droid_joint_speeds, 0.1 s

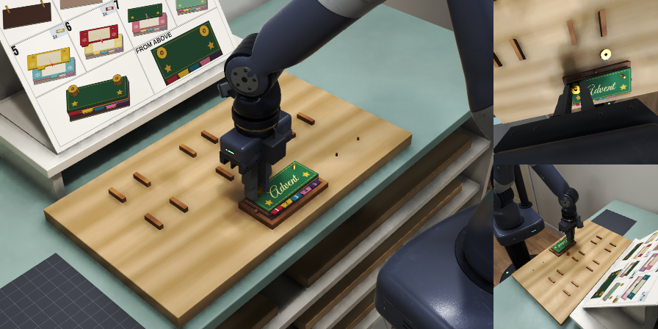R joints -32 35 103 -1 42 -162, 393 203 67, 1 0 -100, 24 -97 1, 17. Torso joints 539. Camera -330 701 843, 64 -43 -64, -57 -82 -2

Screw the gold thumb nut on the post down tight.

[0.00, 0.00, -0.01, -0.01, 0.02, 1.94, 0.89, 0.000]
